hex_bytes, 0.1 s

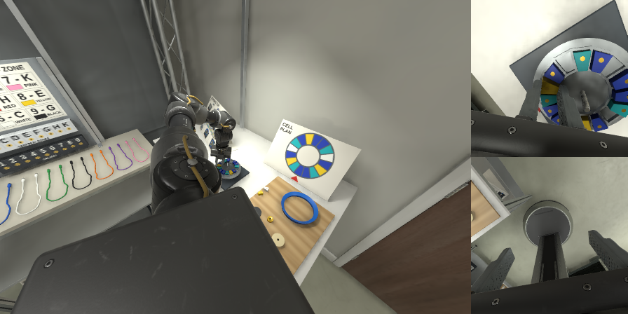R 268 388 -66, 0 100 0, 39 0 -92, 110. L -95 643 673, -16 99 1, 99 16 -1, 24. Base. Head 67 41. Camera 719, 0 66 75, 100 0 0

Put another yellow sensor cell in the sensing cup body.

8008008008008008000008017F080477380C807D80800800800800800
